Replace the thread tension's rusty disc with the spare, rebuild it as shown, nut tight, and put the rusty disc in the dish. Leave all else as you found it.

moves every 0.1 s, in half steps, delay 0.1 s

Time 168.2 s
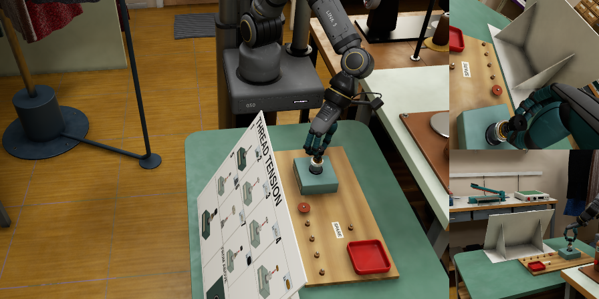C542 R551679448500600500423500437021t512522605i520556605m506556605e537598530

R499500499500524500500t501501500i500498500m500499500
R499500501500546500500t501508498i499498499m500498498
R499500501499578499500t502515496i499495498m499495497
R499500501500606500500t502518494i498493497m499492496e532554434
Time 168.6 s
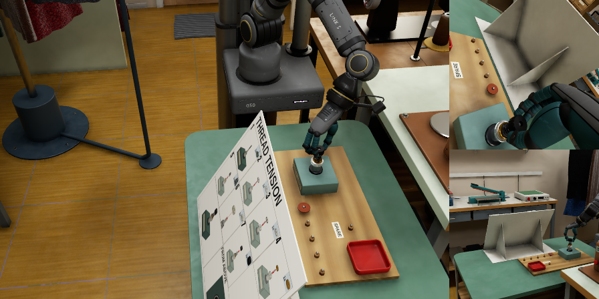C542 R551679448500600500413500450019t512522605i520554606m506554605e538600528

R497500500500622500500t502517495
R499500501500628500500i499492498
R499498501500630500500i499492498m500493498
R499498501501632499500
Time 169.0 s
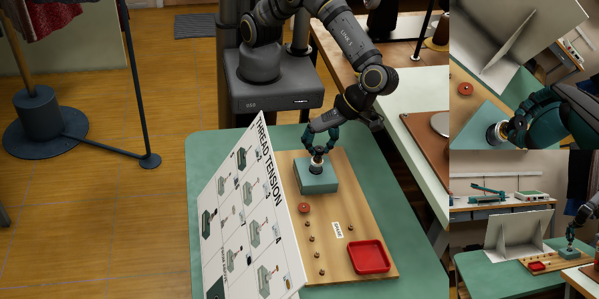C542 R551679448500600499401500512017t512524604i520553605m505554605e544609517

R499500501501632499500
R499500501503610500500
R499500501503572500500
hold
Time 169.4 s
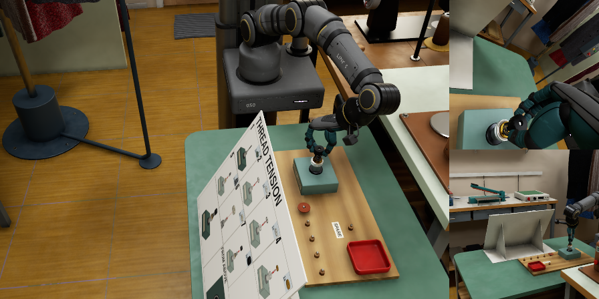C542 R551679448500600499429500571017t512524604i520554605m505554605e545623506

hold
hold
hold
hold
R500500500500498500500t500508498i499496499m500496499
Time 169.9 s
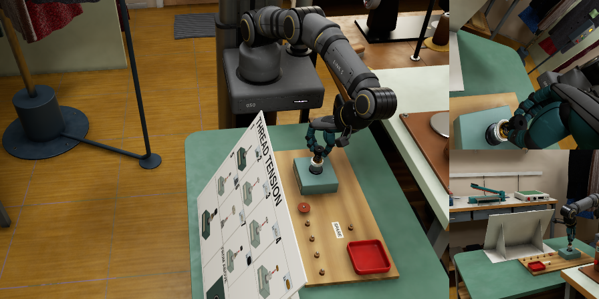C542 R551679448500600500437500577017t513524604i520554605m505553605e544627503

R499500499500494500500t499500500i500499500m500499500
R499500499500486500500t500499500i500501500m500501500
R499498499500474500500t500499500i500502500m500502500
R499500499499440499500t500498500i500502500m500502500
R499498499499406499500t500497500i500503500m500503500
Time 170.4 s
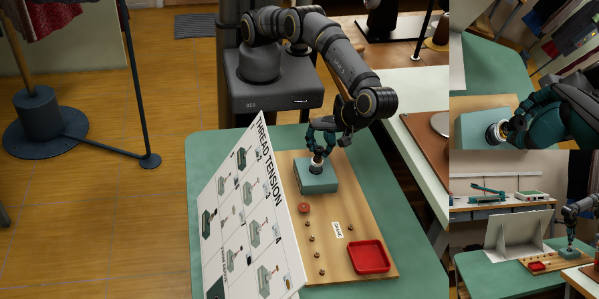C542 R551679448500600500432500574021t513522605i520555606m505555605e545626504

R499498501499378501500t500496500i500505500m500506500
R499498501499364501500e486400581
R499498501499358501500t500499500m500503500
R499498501500358500500
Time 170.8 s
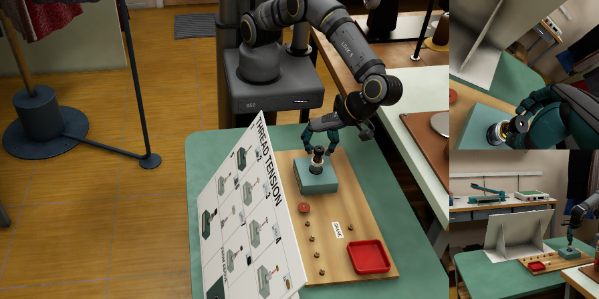C542 R551679448500600500404500527029t512518604i520560606m505560606e545614513

R500496500500358500500
R501498501499358501500
R500498503499358501500
R500498503499358501500
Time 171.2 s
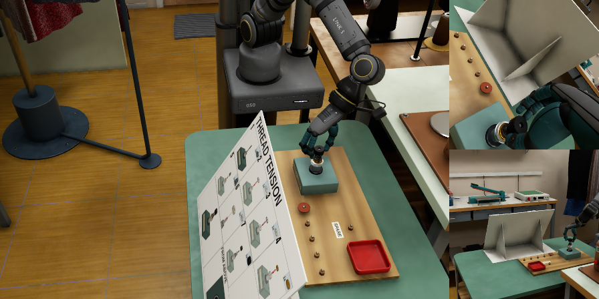C542 R551679448500600500412500452030t512518604i520561606m505561606e539600526

R500498503500360500500
R499498501500366500500
R499498499499402499500
R497496497496442499500
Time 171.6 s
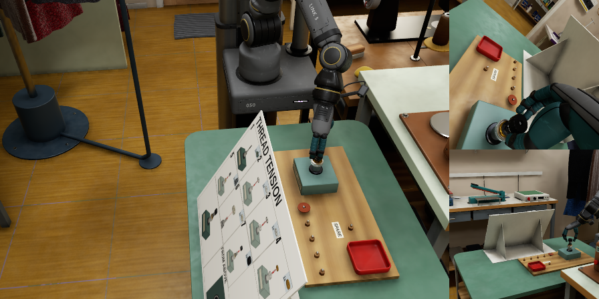C542 R551679448500600501469501405030t512518604i520561606m505561606e530594537

hold
hold
hold
hold
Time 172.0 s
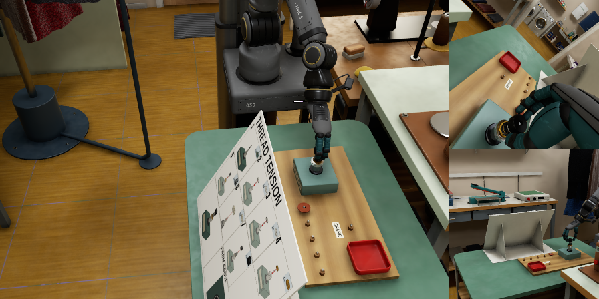C542 R551679448500600499494499400030t512518604i520561606m505561606e527593539

R499500499501502499500t500503500i500497500m500497500
R500500497503504500500t500506500i500494500m500494500
R500500497503508500500
R499500499500512500500t500505500i500494500m500494500
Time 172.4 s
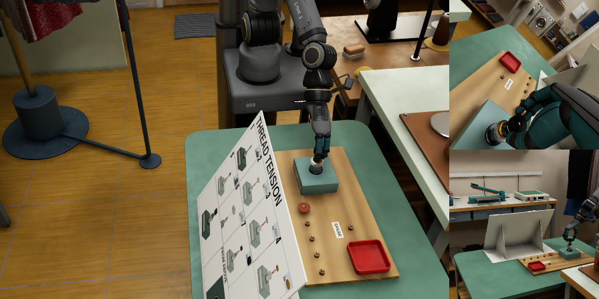C542 R551679448500600500493500400023t512521605i520557606m505557606e527593539

R499500499500520500500t500501500i499498500m500499500
R499500499500532500500t501509497i499496498m500497498
R499500499500564500500t502519494i498492497m500493496
R499500499500596500500t504527489i498488495m500488494
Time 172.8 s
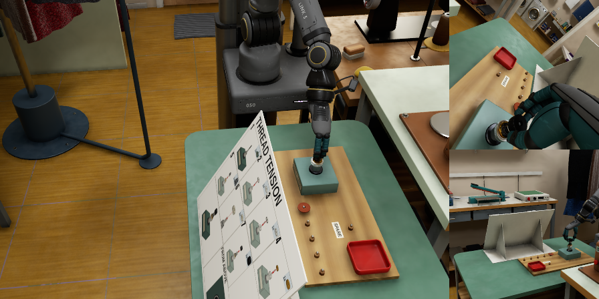C542 R551679448500600500481501402019t512523604i520554605m505554605e528593538

R499500499500622500500i498488496e543528447
R497498500499634501500i498487496
R497498500500640503500m499489496
R497498500500640503500t504525490
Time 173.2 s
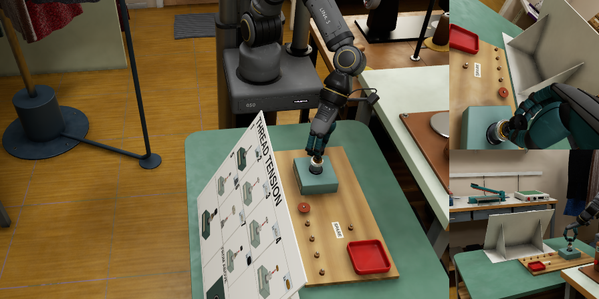C542 R551679448501600501427501431017t512524604i520553605m505554604e534596532

R497498500500640503500
R499500501501638501500
R497500503501632501500
R497500503501624501500
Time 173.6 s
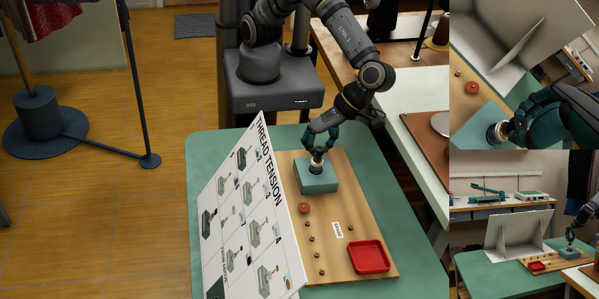C542 R551679448500600500400500500016t511524604i520553605m504553605e542606519

R499500501503612500500
R499500501503602500500
R499500501501588499500
R497498503501574499500
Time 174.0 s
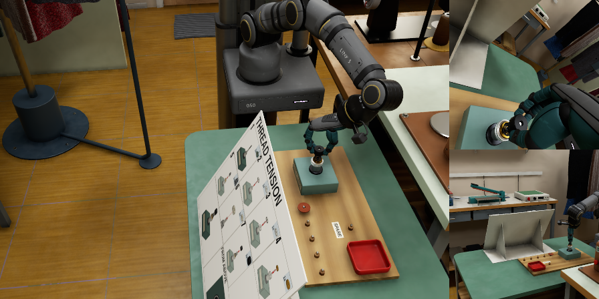C542 R551679448500600500418500557016t511524604i520553605m504553605e545620508

R497498503501550499500
hold
hold
R500498503500504500500
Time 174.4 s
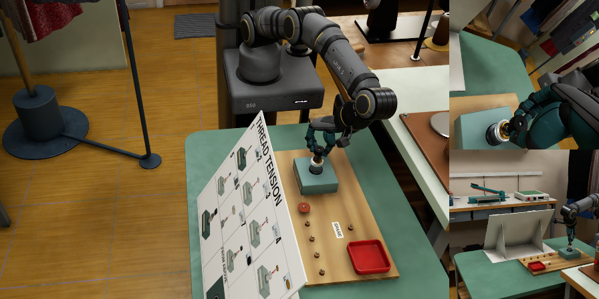C542 R551679448500600500436500577016t510524604i520553605m505553605e544627504

Rt507525490
hold
hold
R499500501t506520494i498491497m500492497
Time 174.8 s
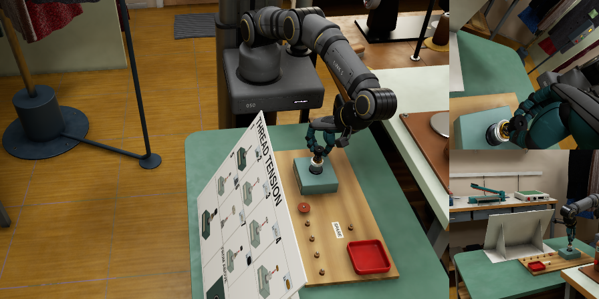C542 R551679448500600500437500578016t510524604i520553605m505553605e544627503

R499500499t502507498i499497499m500497499
Rt500499500i500501500m500501500
R499498499500496497500t500499500i500501500m500501500
R499494499500482497500t500498500i500502500m500502500
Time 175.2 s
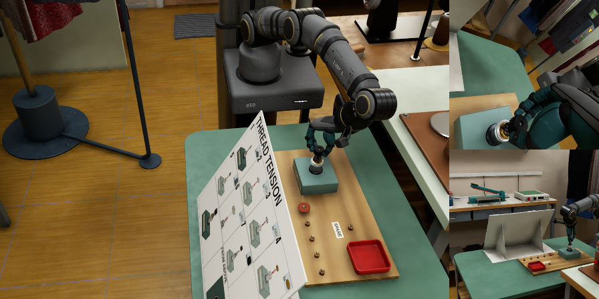C542 R551679448500600500437500577019t510522604i520554605m505555605e544628503

R499488499499464499500t500498500i500502500m500502500
R500478500500448500500t501495500i500506500m500505500
R497470497500440500500t502490500i500511500m500511500
R490472482500426500500t502489500i500512500m500511500
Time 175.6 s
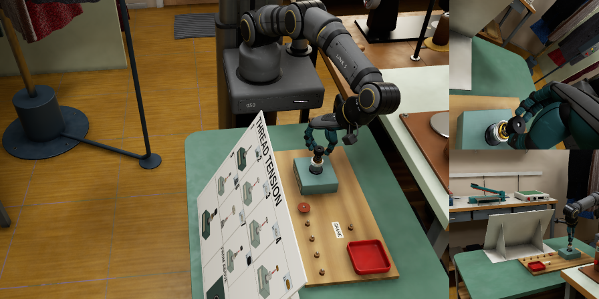C542 R551677448501600500423500564027t510519604i520558605m505559605e545624505

R481482459500414500500t502492500
R470504430499404501500m501504500e486476512
R464528410497398500500e480488500
R459552401497396500500e477494492
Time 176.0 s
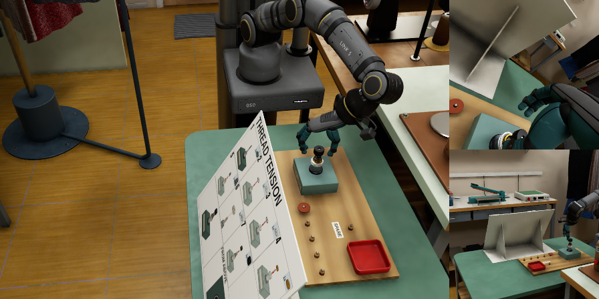C542 R548675441501600500403500524046t512510604i520569605m505569605e545618509

R458572402499396499500
R464588416497396500500
R473600436497400500500
R483594459497412500500
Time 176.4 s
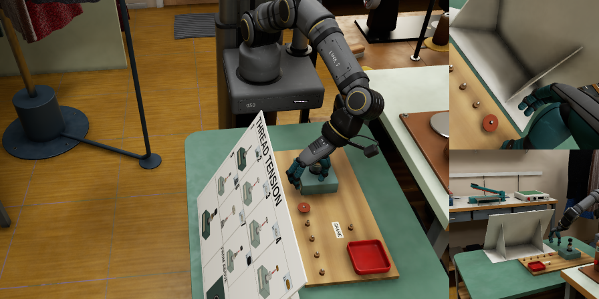C542 R542686427500600501405501469047t512509604i520569605m506569605e541618508

R492578482499430499500
R496550493499454499500
hold
hold
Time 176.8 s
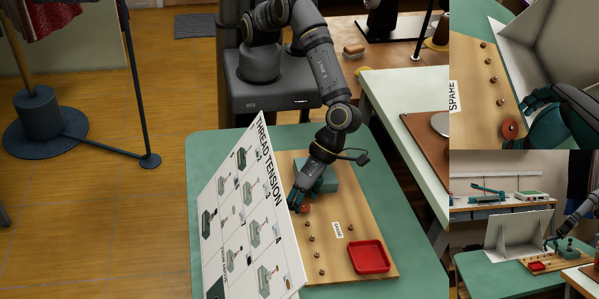C542 R541698423500600500422500437047t512509604i520569605m506569605e538616508

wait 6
R497498500
hold
hold
R499508501t500507500i500494500m500494500
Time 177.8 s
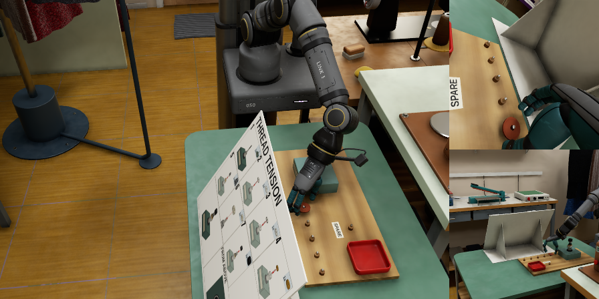C542 R540699423500600500424500435047t512509604i520569605m506569605e538615509

R499516501t500512500i500489500m500489500
R500520503t501505500i500498500m500498500
R500516500i500499500m500499500
Rt500503500i500496500m500496500
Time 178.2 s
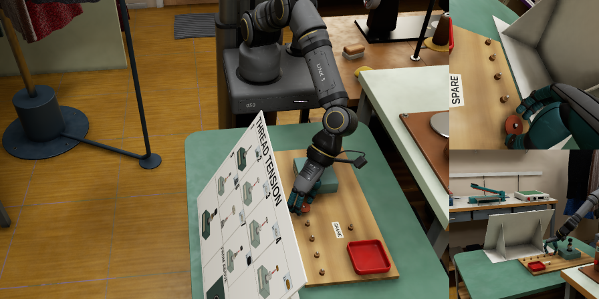C542 R540701423500600500424500435033t513517604i520562605m506563605e538616508

Rt500503500
Rt500504500
hold
Rt500506499i499497499m500497499
Rt501510498i499495499m500496498
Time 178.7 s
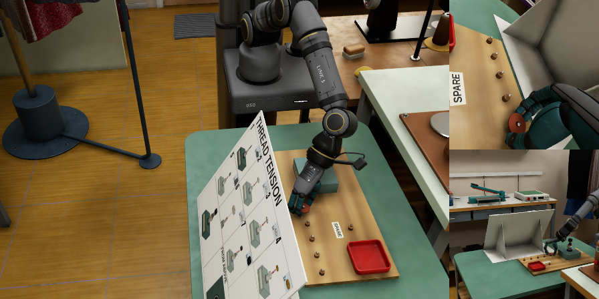C542 R541702423500600500424500435026t513519604i520558606m506558605e538617508

hold
Rt501510498i499494499m500495499
R499490501
R499482501
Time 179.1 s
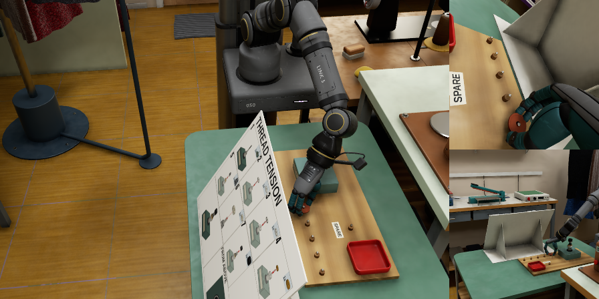C542 R541702423500600500424500435024t513521604i520557605m506557605e538617508

R499468501t500508498i500495499m499497499
R501458496t500506499i500496499m500498499
R515452481490492499500t500504499i500497499m500499499
R533454460482486496500t500503500i499498500
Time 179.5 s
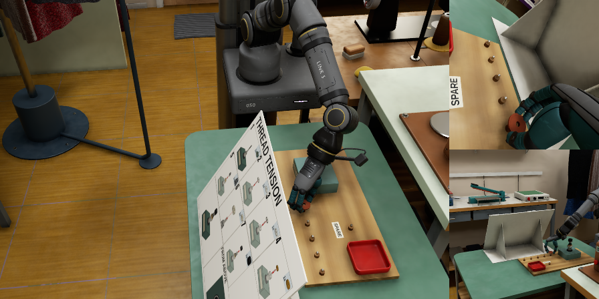C542 R541698423500600500424500435024t513521604i520557605m505557605e538615509

R558462434474478495500t500502500m500499500
R576474412472476495500t501504499
R589486397470474496500t501504499i500498499
R595496392470474496500t501503499
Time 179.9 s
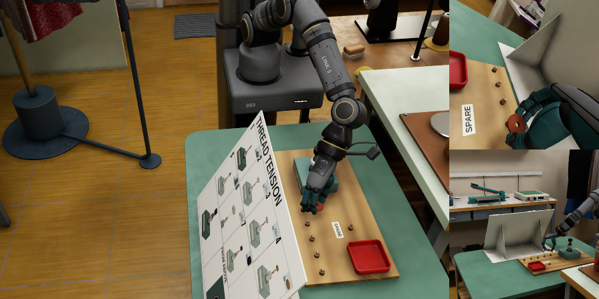C542 R548691414503599489430494429025t512520605i520558606m506557605e540616509

R596506390467474497500t500502500m500499500
R591516396467476497500t500504500
R572526416466476498500t500508499i499496499m500497499
R554534441467476499500t501509498
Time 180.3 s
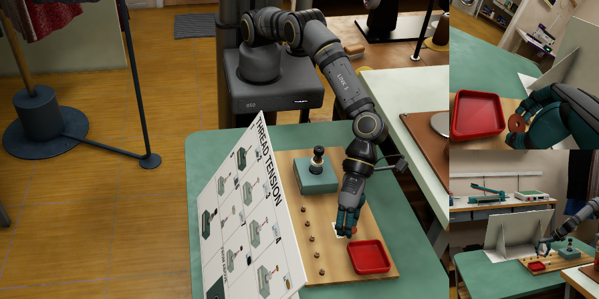C542 R563692397507596474440483422025t513519605i520557605m506557605e545631502

R532528467476482499500t501507499
Rt500505499m500498499
Rt500503500i500497500
R500504497497498500500m500499500
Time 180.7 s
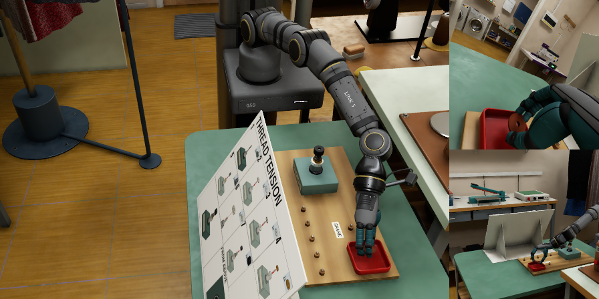C542 R570696389510592462448473419024t513520605i520557605m506557605e548640500

Rt500503499i500498500
Rt500503499
Rm500499500
R500506500500504497500t500502500
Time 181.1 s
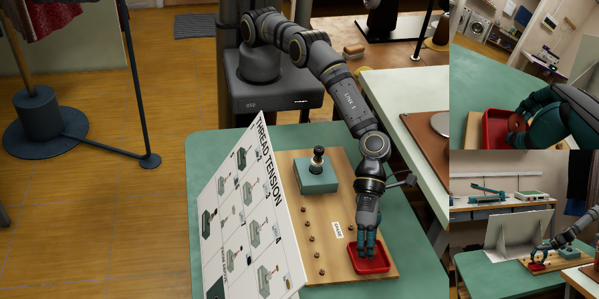C542 R570696389510592461449472419025t512520605i520557606m506557605e548641500

R501514501498508496500
R501518501
R501518501500506497500
hold
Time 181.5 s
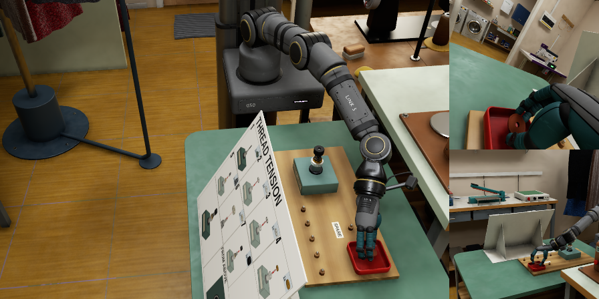C542 R570698389511591461446472420025t512519605i520557606m506557606e549642500

R500508500
R497504500500500500500
hold
hold
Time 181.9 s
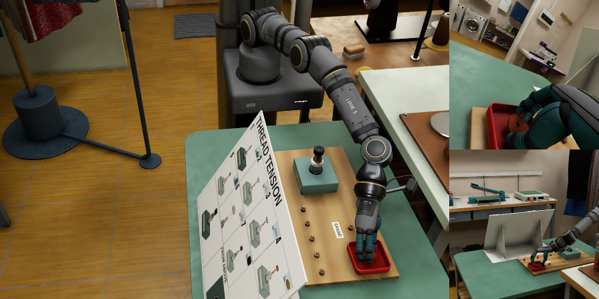C542 R571700389511591461445473421025t512519605i520557606m506557606e549644500

hold
R499498499501504499500t500502500i500499500
R499498499503508497500t500501500m500500499
R499498499503508497500t500499500i500501500m500501500
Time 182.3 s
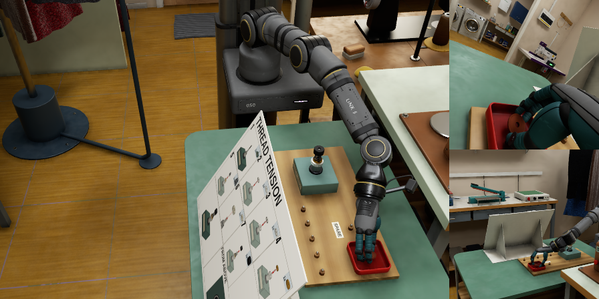C542 R570700389510591461444473421025t512519605i520558606m506557606e549644500

R497496500t500498500i500501500m500502500
R497492500t500498500i500502500m500502501
R497484500t500497500i500503500m500503500
R499474501i500504500m500504500
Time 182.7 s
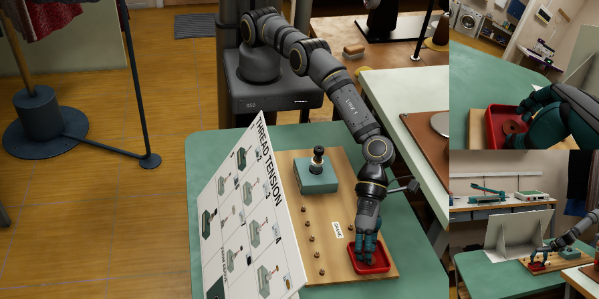C542 R570699389510592462442474423029t512517605i520559606m506559606e549646499

R499466501t500499500
R500470500
hold
hold
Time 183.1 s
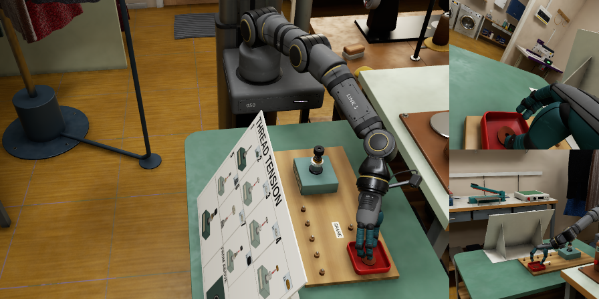C542 R570695389510592462442474423034t512516605i521562606m506562606e549644500

R497496500
hold
hold
hold
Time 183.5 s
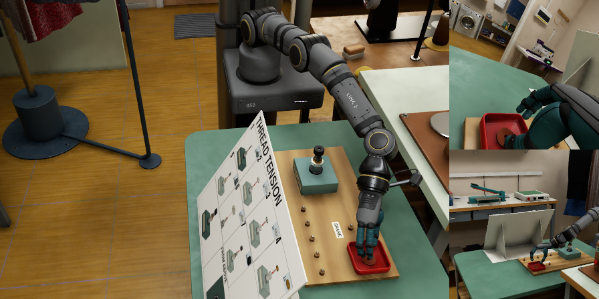C542 R570694389510592462442474423034t512516605i521563606m506562606e549643500

R497472506500504497500t500499500i499501500m500501500
R495448511500508497500t500494500i499507500m500507500
R491428524500508497500t500488500i500512500m500512500
R488422536500506497500t501484500i500516500m500516500e491408527
R487422546t501486499i500513499m500513499
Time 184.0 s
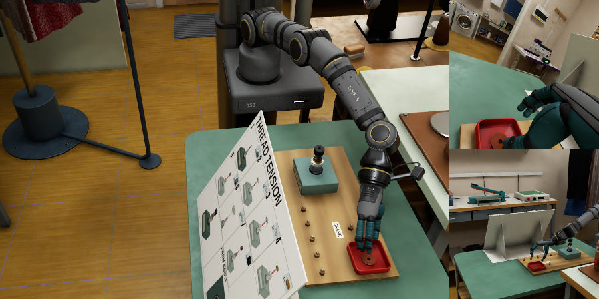C542 R570689390510592461439475425045t512511605i520569606m506569606e549638501

R486424553
R486430553
R486434550i500501500
R487442540
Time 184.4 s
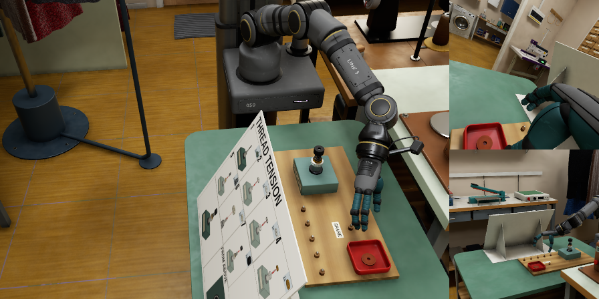C542 R568677398511591461438475425071t513497604i520581605m506581605e547622507

R491452530
R493468519
hold
hold
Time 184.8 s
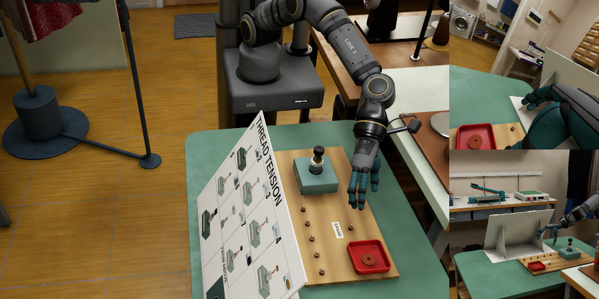C542 R566669403511591461438475425072t513497604i520582605m506581605e545614512

hold
hold
hold
hold
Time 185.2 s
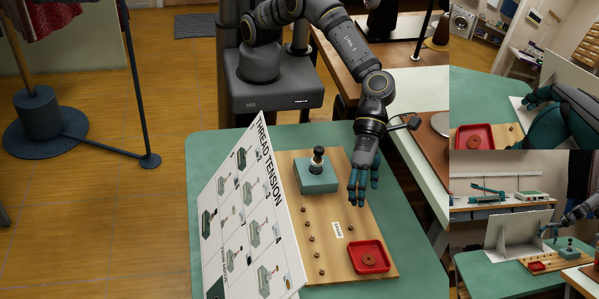C542 R566668403511591461438475425072t513497604i520582605m506581605e545614513

hold
hold
hold
hold
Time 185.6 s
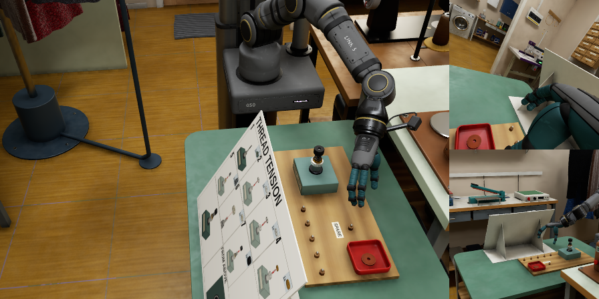C542 R566668403511591461438475425072t513497604i520582605m506581605e545614513

hold
hold
hold
hold
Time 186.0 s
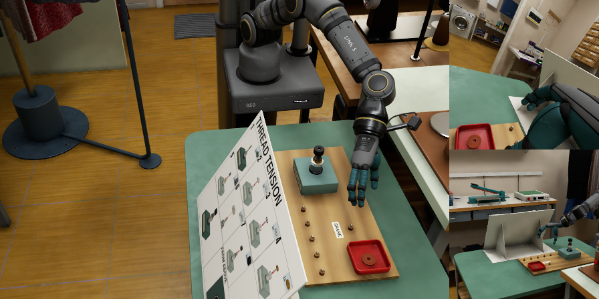C542 R566668403511591461438475425072t513497604i520582605m506581605e545614513

done
